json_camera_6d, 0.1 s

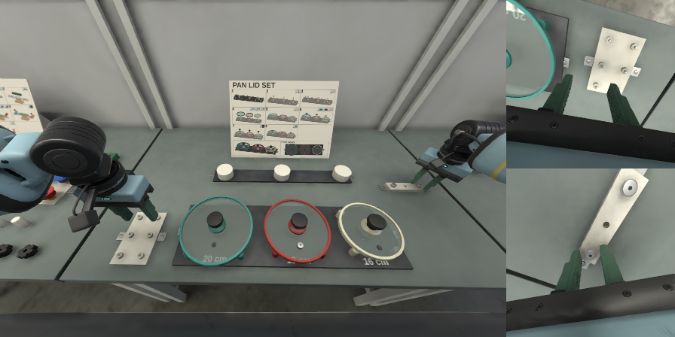R 593 54 596, 0 70 72, -63 -56 54, 28. L -271 112 404, 0 70 72, -100 -1 1, 52. Base. Head 0 46. Camera 495, 0 -70 -72
{"right": {"position": [0.593, 0.054, 0.596], "rotation": [-0.776, 0.453, -0.439, -0.631, -0.556, 0.541], "gripper": 0.028}, "left": {"position": [-0.271, 0.112, 0.404], "rotation": [-0.015, 0.717, -0.697, -1.000, -0.010, 0.011], "gripper": 0.052}, "base": [0.000, 0.000, 0.000], "head": [-0.001, 0.802]}

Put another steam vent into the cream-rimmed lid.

{"right": {"position": [0.593, 0.055, 0.598], "rotation": [-0.776, 0.453, -0.439, -0.631, -0.557, 0.540], "gripper": 0.028}, "left": {"position": [-0.271, 0.112, 0.404], "rotation": [-0.015, 0.717, -0.697, -1.000, -0.010, 0.011], "gripper": 0.052}, "base": [0.000, 0.000, 0.000], "head": [-0.001, 0.801]}
